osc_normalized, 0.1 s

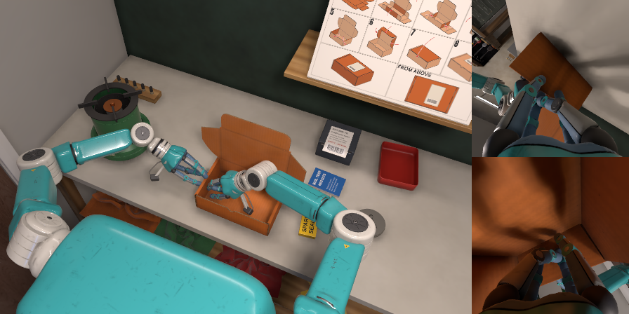R 458 81 889, -1 66 -75, -23 73 65, 0, tips 0 15 111, 17 0 131, 0 18 129, -20 0 131. L 462 137 927, -2 -87 -50, 2 50 -87, 0, tips 0 -19 112, 19 0 130, 0 -22 130, -19 0 131. Base. Camera -138 -227 1945, 56 23 -80, 39 -92 1

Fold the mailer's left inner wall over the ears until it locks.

[0.001, -0.018, -0.003, 0.000, 0.000, 0.000, 1.00, 0.000, 0.000, 0.000, 0.000, 0.000, 0.000, 0.000, 0.000, 0.000, 0.000, 0.000, 0.000, -0.003, 0.007, 0.002, 0.000, 0.000, 0.000, 1.00, 0.000, 0.000, 0.000, -0.019, 0.000, 0.002, 0.000, -0.039, 0.009, 0.000, 0.000, 0.000, 0.000, 0.000, 0.000]
